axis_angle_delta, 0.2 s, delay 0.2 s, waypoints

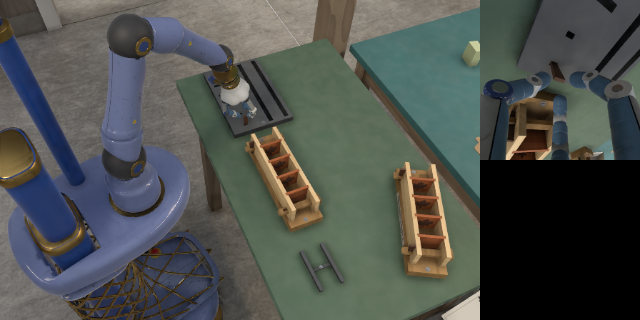R 474 42 83, 26 -7 -96, 93 -25 27, 26, tips 0 -21 147, 18 11 147, -18 11 147. Base. Camera -102 -747 1153, 34 48 -81, 81 -59 -1

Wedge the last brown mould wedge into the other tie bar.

position: -0.1 0.0 -1.6; thumb: 0.0 0.0 0.0; index: 0.0 0.0 0.0; middle: 0.0 0.0 0.0
base: 0.0 0.0 0.0
